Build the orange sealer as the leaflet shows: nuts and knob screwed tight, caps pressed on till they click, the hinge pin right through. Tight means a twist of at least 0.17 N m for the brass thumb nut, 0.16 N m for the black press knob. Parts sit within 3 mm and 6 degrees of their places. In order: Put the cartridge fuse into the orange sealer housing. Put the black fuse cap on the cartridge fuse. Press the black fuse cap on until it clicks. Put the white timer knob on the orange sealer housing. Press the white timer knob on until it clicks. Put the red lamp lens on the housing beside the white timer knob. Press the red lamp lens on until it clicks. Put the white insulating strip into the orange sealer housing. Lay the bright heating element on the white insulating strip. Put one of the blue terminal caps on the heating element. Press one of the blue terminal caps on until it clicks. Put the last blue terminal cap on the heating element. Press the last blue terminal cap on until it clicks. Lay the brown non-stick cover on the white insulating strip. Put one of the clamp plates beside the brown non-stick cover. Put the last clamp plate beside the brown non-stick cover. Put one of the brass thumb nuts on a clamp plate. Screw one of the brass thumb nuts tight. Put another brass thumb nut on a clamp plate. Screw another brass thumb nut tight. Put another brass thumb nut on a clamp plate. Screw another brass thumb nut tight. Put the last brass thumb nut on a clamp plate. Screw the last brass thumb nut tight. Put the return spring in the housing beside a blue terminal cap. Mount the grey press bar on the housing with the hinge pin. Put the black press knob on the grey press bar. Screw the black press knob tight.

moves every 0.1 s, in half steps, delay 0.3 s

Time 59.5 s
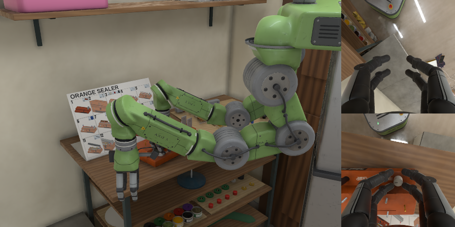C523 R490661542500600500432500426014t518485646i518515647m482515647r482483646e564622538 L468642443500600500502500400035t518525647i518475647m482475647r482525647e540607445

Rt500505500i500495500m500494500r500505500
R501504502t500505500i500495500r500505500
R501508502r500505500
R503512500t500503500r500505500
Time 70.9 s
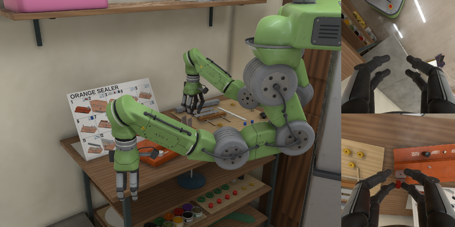C523 R522641593500600501426501433025t518479646i518520647m482513648r482487648e581606551 L468642444500600500502500400035t518525647i518475647m482475647r482525647e540607445

R450536389498496501500e485514471
R456552402498496501500e487518474
R473566437e495532484 Le498498501
R490570472
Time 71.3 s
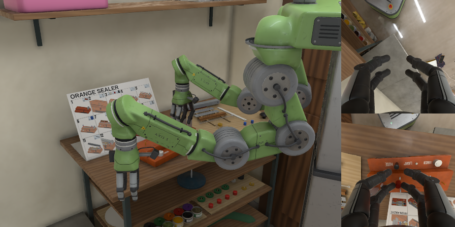C523 R510643569501600501428501430025t518479646i518520647m482513648r482487648e578608545 L468642443500600500502500400035t518525647i518475647m482475647r482525647e540607445

R499546493497500502500
R500516500
hold
hold
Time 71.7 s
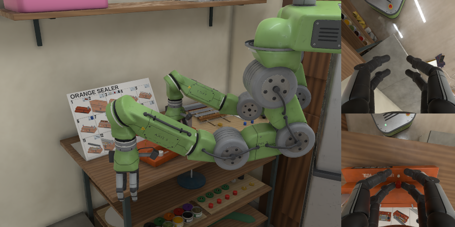C523 R504656555501600501429502429025t518479646i518520647m482513648r482487648e576614541 L468642443500600500502500400035t518525647i518475647m482475647r482525647e540607445

hold
hold
R504500502
R505500503
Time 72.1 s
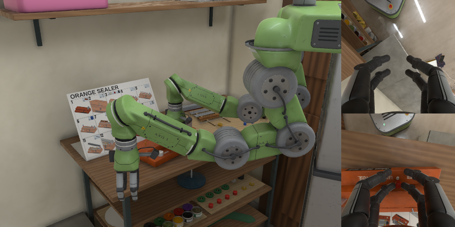C523 R503658555500600500430500429025t518479646i518520647m482513648r482487648e576615541 L468642443500600500502500400035t518525647i518475647m482475647r482525647e540607445

hold
hold
hold
hold
hold
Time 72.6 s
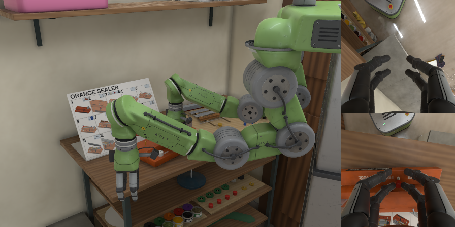C523 R504659555500600500430500429025t518479646i518520647m482513648r482487648e577615541 L468642443500600500502500400035t518525647i518475647m482475647r482525647e540607445

hold
R502500499
R502502499
R502506499
R503508500
R504510499
R503510500
R503512500
R503510500
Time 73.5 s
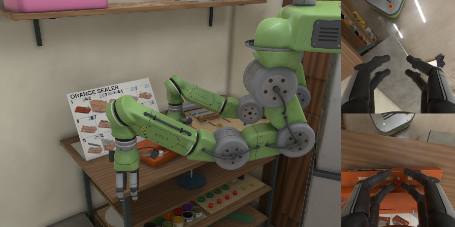C523 R504660555500600500430500429025t518479646i518520647m482513648r482487648e577616541 L468642443500600500502500400035t518525647i518475647m482475647r482525647e540607445

R503508500
R500506500
hold
R501504502
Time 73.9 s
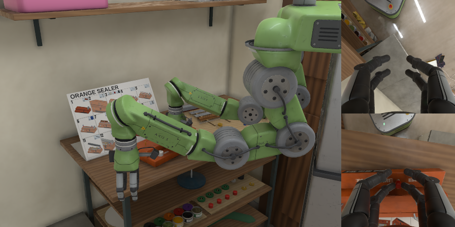C523 R504662555500600500430500429025t518479646i518520647m482513648r482487648e577618541 L468642443500600500502500400035t518525647i518475647m482475647r482525647e540607445

R501504502
R501504502
R503502500
R503504500
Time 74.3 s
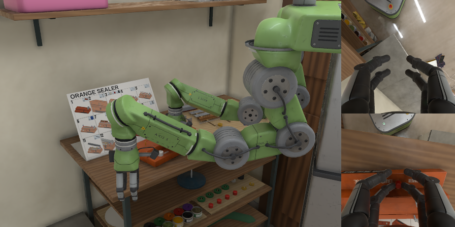C523 R503663555500600500430500429025t518479646i518520647m482513648r482487648e577618541 L468642443500600500502500400035t518525647i518475647m482475647r482525647e540607445

hold
hold
hold
Rm500511500r500489500
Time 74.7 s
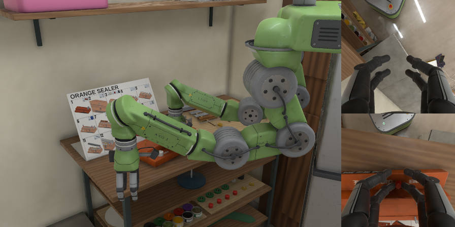C523 R504665555500600500430500429025t518479646i518520647m482513648r482487648e577619541 L468642443500600500502500400035t518525647i518475647m482475647r482525647e540607445

Rm500510499r500490499
hold
Rm500506500r500494500
R502500499m500501500r500499500
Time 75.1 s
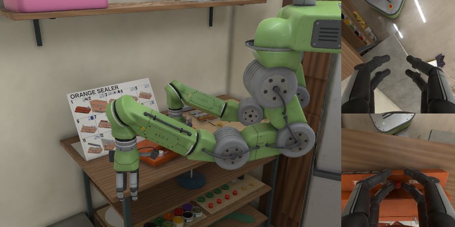C523 R504665555500600500430500429025t518479646i518520647m482514648r482486648e577619541 L468642443500600500502500400035t518525647i518475647m482475647r482525647e540607445

Rm500499500r500501500
Rm500498500r500502500
hold
hold
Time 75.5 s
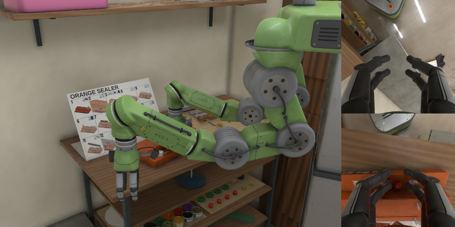C523 R503665555500600500430500429025t518479646i518520647m482523647r482477647e577619541 L468642443500600500502500400035t518525647i518475647m482475647r482525647e540607445

R501488502
R501476502
R503480500
hold
hold
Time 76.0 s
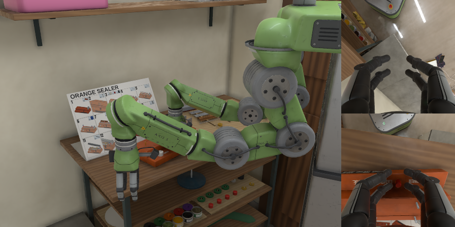C523 R503663555500600500430500429025t518479647i518520647m482521647r482478647e577619541 L468642443500600500502500400035t518525647i518475647m482475647r482525647e540607445

hold
R503496500t500505500i500495500m500494500r500506500
R503494500
R502494499t500505500i500495500m500494500r500506500
Rt500505500i500495500m500494500r500506500
Rt500505500i500495500m500494500r500506500
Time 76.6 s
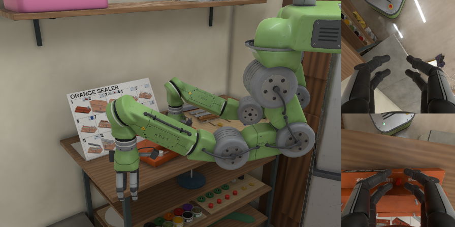C523 R504662555500600500430500429023t518480647i518520647m482521647r482479647e577617541 L468642443500600500502500400035t518525647i518475647m482475647r482525647e540607445

Rt500505500i500495500m500494500r500506500
Rt500505500i500495500m500494500r500506500
Rt500505500i500495500m500494500r500506500
Rt500505500i500495500m500494499r500506499
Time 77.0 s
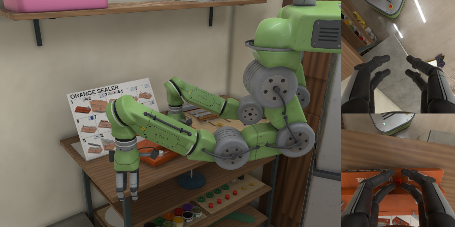C523 R503661555500600500430500429010t518487647i518513647m482513647r482487647e577617541 L468642443500600500502500400035t518525647i518475647m482475647r482525647e540607445

Rt500501500i500498499m500498499r500502499
R503504500t500509496i500486494m500485493r500515493
R503508500t500521488i500470481m500469480r500531480
R503512500t500525485i500465477m500464476r500536476
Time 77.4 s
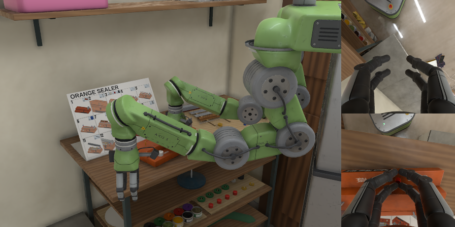C523 R503661555500600500430500429000t518493647i518508647m482507647r482493647e577617541 L468642443500600500502500400035t518525647i518475647m482475647r482525647e540607445

R503516500t500518490i500475485m500473484r500527484
R503524500t500510495i500485492m500483491r500517491
R503530500t500502498i500495497m500494497r500506497
Rt500500499i500498499m500497499r500503499
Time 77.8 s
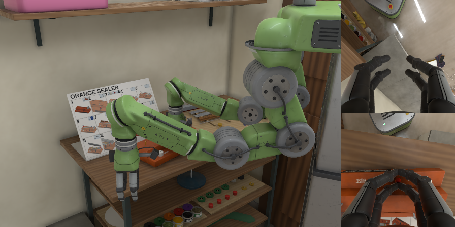C523 R503662555500600500430500429000t518495646i518505646m482505646r482495646e577618541 L468642443500600500502500400035t518525647i518475647m482475647r482525647e540607445

R502524503t500500499i500498499m500498500
R502508503i500498499m500499500r500503500
R504494502r500502500
R503492500
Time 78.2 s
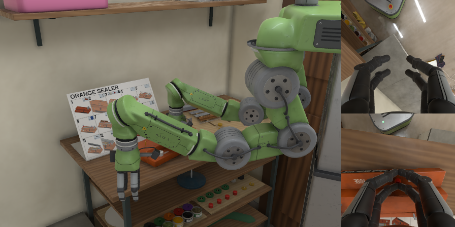C523 R503663555498600501429499429000t518494646i518506646m482505645r482494644e577619541 L469641443500600500502500400035t518525647i518475647m482475647r482525647e540607445

Rm500498499
hold
hold
R503498500
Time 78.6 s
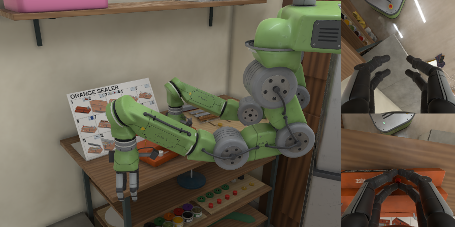C523 R503662555500600500430500429000t518493646i518506646m482506646r482493646e577618541 L468642444500600500502500400035t518525647i518475647m482475647r482525647e540607445

hold
R501484502t500500499i500499499m500499499r500501499
R501458502t500494500i500506500m500507500r500494500
R505440509t500487501i500513501m500515501r500485501
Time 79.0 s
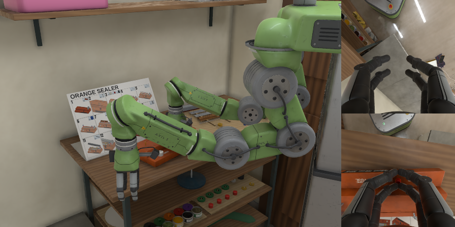C523 R504662555500600500430500429000t518493646i518506646m482507646r482493646e577618541 L468641443500600500502500400035t518525647i518475647m482475647r482525647e540607445

R512440521t500486501i500515501m500516501r500484501
R521446542500502500500t500491501i500511501m500511501
R533456571500504500500r500495500
R545466595500506500500m500501500r500499500
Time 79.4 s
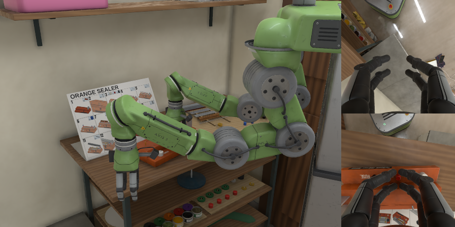C523 R504655556500600500430500429007t518487646i518511646m482512646r482488645e576614541 L468642444500600500502500400035t518525647i518475647m482475647r482525647e540607445

R550472608502506499500r500501500
R555478615502506499500t500501500i500499500m500499500
R561484615
R568488612502504499500
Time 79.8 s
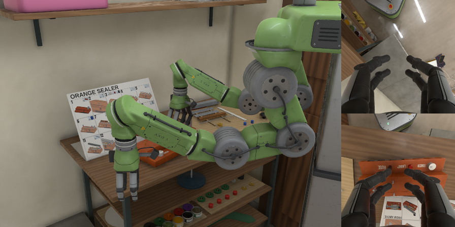C523 R510645569499600500428499431027t518478647i518521647m482522646r482477646e579607545 L468642443500600500502500400035t518525647i518475647m482475647r482525647e540607445

R574492610502506499500r500501500
R584498602502506499500m500499500
R591502596502506499500
R597506589502506499500
